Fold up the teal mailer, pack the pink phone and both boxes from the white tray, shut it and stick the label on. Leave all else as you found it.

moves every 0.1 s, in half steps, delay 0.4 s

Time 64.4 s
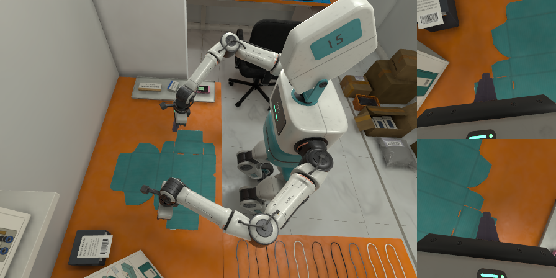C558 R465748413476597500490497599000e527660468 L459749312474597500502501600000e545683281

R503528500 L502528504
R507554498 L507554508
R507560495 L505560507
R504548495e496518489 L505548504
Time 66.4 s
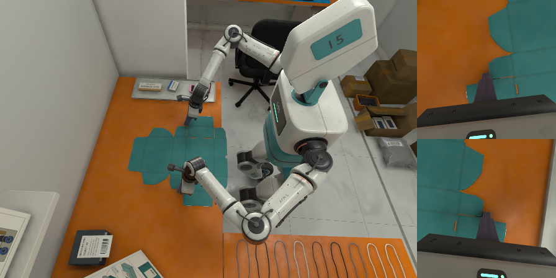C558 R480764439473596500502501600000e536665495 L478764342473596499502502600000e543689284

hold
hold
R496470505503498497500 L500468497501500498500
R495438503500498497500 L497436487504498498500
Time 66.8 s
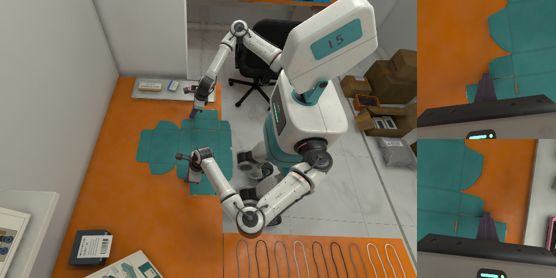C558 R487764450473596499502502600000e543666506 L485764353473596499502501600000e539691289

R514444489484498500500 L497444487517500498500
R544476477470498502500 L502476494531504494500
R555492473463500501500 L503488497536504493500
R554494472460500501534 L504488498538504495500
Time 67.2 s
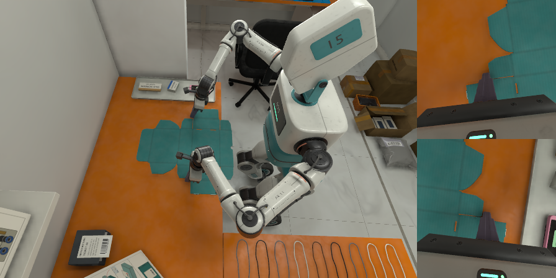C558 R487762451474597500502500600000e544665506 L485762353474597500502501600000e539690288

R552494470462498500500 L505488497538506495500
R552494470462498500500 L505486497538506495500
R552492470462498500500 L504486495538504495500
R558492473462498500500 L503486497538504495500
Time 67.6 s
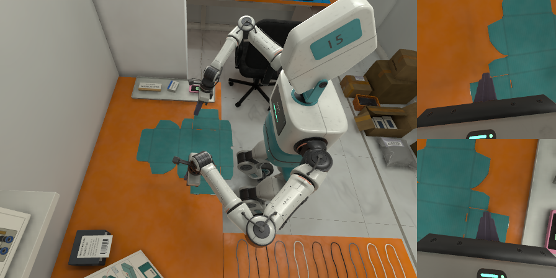C558 R494755447474595482501519598000e554666516 L485754352477596519503481598000e547688280

R561490472462498500500 L503484497535504495500
R561490472462498500500 L505484497535506495540
R558492473462498500500 L507484495538506495540
R555496473462496500500 L504484495538504495540
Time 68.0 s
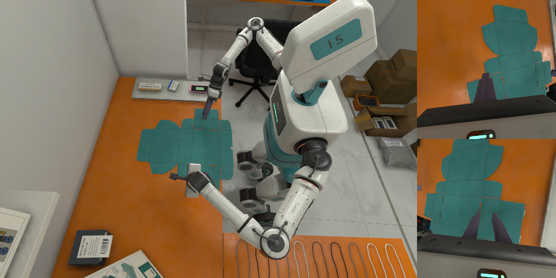C558 R506753441473585455500547589034e569674527 L486751351482587546506454589000e557691272

R555498473462496500500 L504482495538504495540e510514498
R554498474463498498500 L505480494537506496540
R559498475464498499500 L505482494535504495540
R564500478466498501500 L504484495532504495500
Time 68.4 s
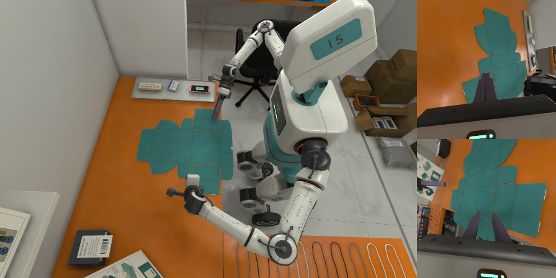C558 R519751435474569432499570571034e585680532 L487747350488571569506431572010e562695269

R569502479466500501500 L504484495531504497500
R570502477467502499500 L505482494529504495500
R565510473469504500500 L505484494529504495500
R555526467470508502500 L503484493531506494500
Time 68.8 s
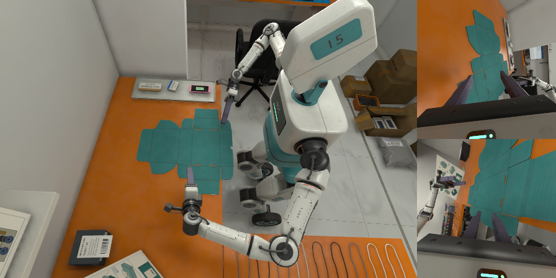C558 R532751429475547415499587549034e595683534 L488743348492550586505414550090e564698269

R543542463470510502500e447568486 L503484493531506494500
R517552460470514502500e445596473 L505482491532504495500
R493556461470518502500e447610460 L503480490534504496500
R487540474480514502500 L502486491524504496500
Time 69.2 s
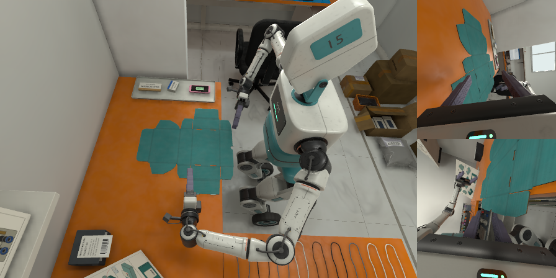C558 R547752424474525407500597526034e596685534 L489739347496529596504404529090e564704271

R492516491 L501496498510502498500
hold
hold
L500502500
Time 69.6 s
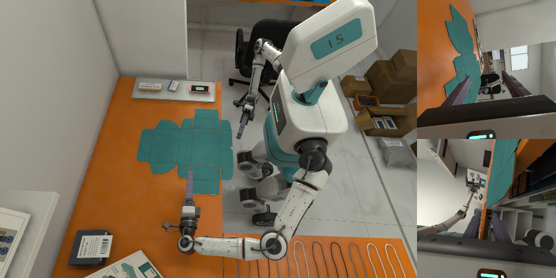C558 R552763415464503407500600503034e584705528 L489735345500504600501400504090e561710276

hold
hold
R479500481500510500500
R452500458500520500500
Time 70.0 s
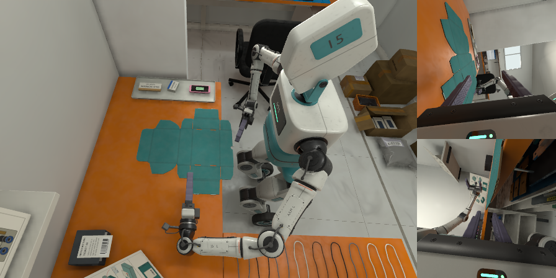C558 R551765414461500408500600500034e583708526 L490734344501500600500400500090e560711277

R442500448500524500500
R445500450500524500500
R455502454501522498500e494552467
R463502460501522498500
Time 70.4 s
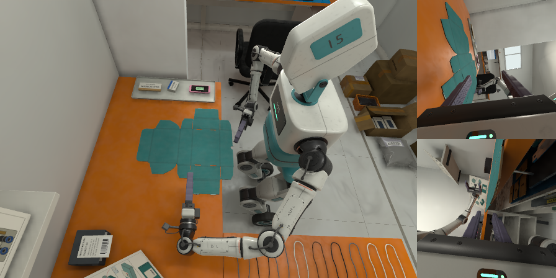C558 R549765413459500409500600500034e583710525 L490735344501500600500400500090e560711277

R479500475500514500500
R493500492
hold
R499500502501500498466
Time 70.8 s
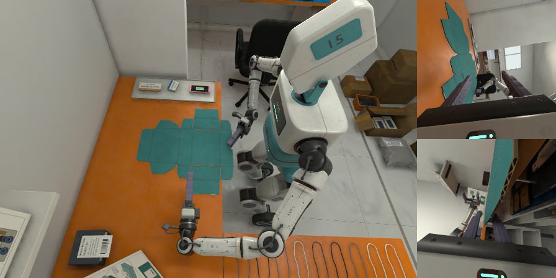C558 R536765400442500418500600500034e581722518 L490735344501500600500400500090e560711277

R500500500
hold
hold
hold
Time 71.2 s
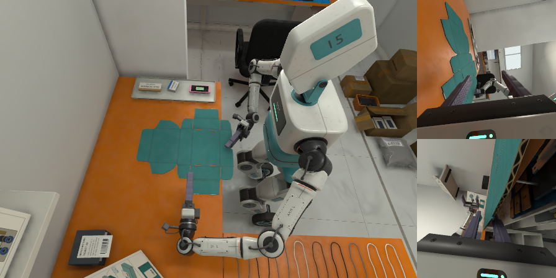C558 R534765398439500421500600500034e581726516 L490735344501500600500400500090e560712277

hold
R499498502
R497482513499492504500
R496458530500480510500
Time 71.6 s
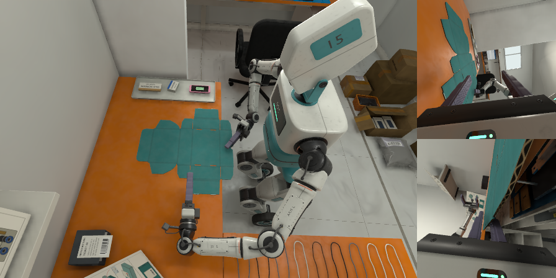C558 R534765398439501421501600500009e581726516 L490735344501500600500400500090e560712277

R494448539498474512500
R492448542498474512500
R489450542498472509500
R486454546498470506500
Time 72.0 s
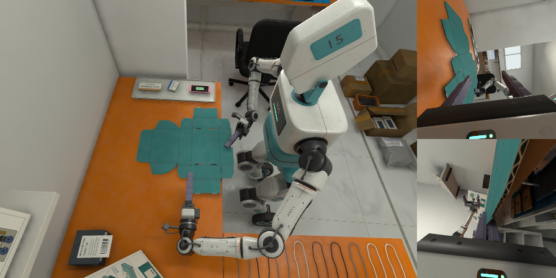C558 R534762400442499418499600500003e581724517 L490735344501500600500400500090e560712277

R485460547496470505500
R484462549497472503500e485450509
R484462549499470502500
R485464550499470502500
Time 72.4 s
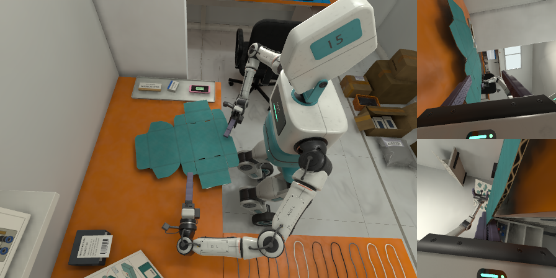C558 R532751410462496408492600498003e578707525 L490735344501500600500400500090e560712277

R491476534499482502500
R496490512499494502500
hold
hold
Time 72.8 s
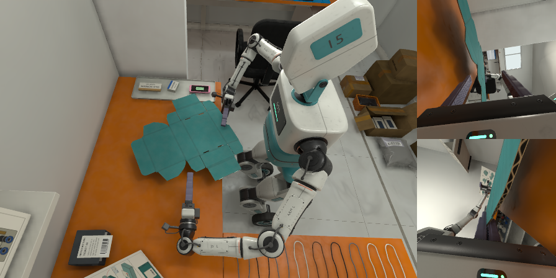C558 R528743421485494401492600496003e575695528 L490735344501500600500400500090e560711277

L499516536
L500532570
L501526581
L501512575
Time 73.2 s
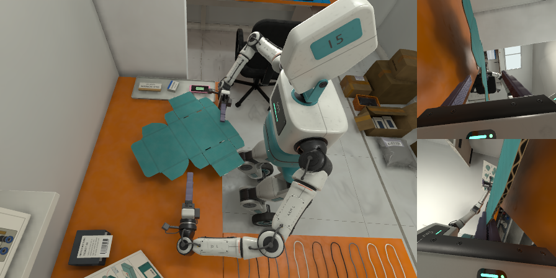C558 R527741424491494401491600495003e574693528 L490735344501500600500400500090e560711277

R500500500499500502500 L502504574
R500500500 L502502574
L502500574
L501500568
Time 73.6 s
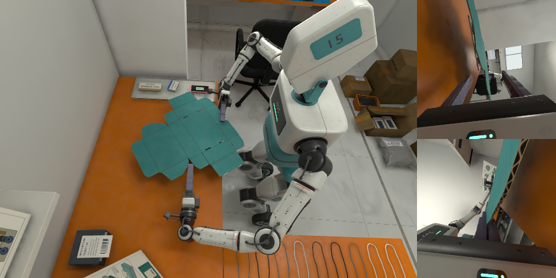C558 R527741424491494401492600495003e574693528 L490739358501500600500400500090e559715280

L500500541
L500500513
hold
L501500498500500500460
